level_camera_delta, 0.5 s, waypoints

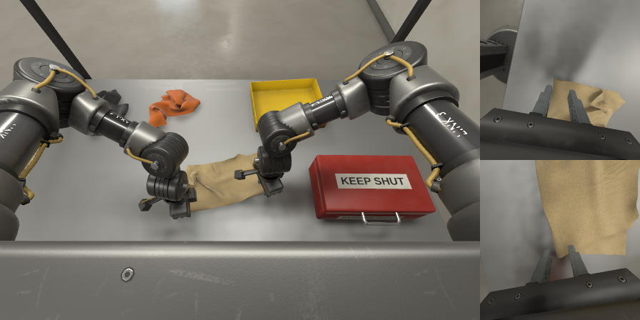R 79 680 275, -2 100 5, -36 -6 93, 32. L -169 681 211, -1 100 5, -17 -5 98, 32. Base. Head 0 61. Camera 725, 0 87 48, 100 0 0

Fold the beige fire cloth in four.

R500530499 L503531499500500500500 B500500500
